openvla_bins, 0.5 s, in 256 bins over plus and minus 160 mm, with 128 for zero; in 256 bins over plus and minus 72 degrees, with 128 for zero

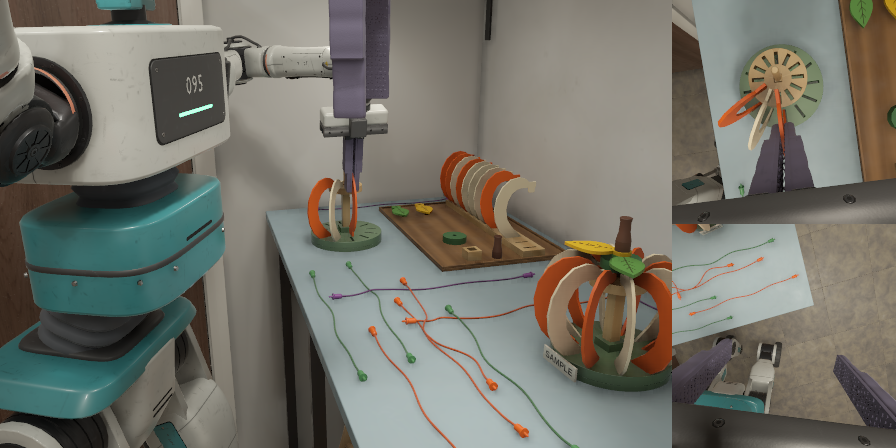R 25 -114 537, 2 95 30, -21 30 -93, 128. L 33 -82 1285, -2 87 50, 98 -9 19, 3. Base. Camera 459, -2 -95 -30

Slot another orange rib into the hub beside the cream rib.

128 128 128 128 128 128 255 128 138 131 128 128 128 1 128 128 128
